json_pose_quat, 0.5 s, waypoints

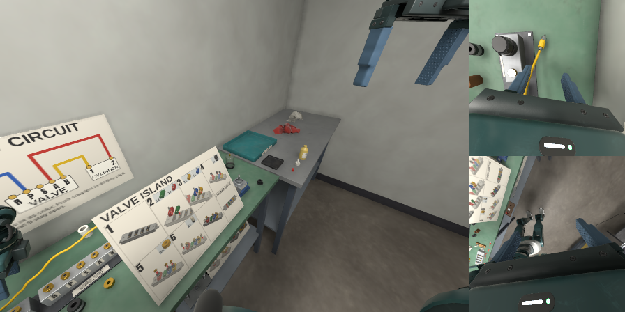R 366 -311 1400, 0 0 -100, 0 -100 0, 110. L 352 563 928, -23 25 -94, 87 49 -9, 60. Base. Camera 117 -11 1435, 83 -11 -55, -13 -99 0
{"right": {"position": [0.366, -0.311, 1.400], "rotation": [0.000, -1.000, 0.000, 0.000], "gripper": 0.110}, "left": {"position": [0.352, 0.563, 0.928], "rotation": [0.165, -0.503, -0.847, -0.048], "gripper": 0.060}, "base": [0.000, 0.000, 0.000]}

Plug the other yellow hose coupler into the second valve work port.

{"left": {"position": [0.324, 0.597, 0.916], "rotation": [0.227, -0.461, -0.850, -0.118]}}
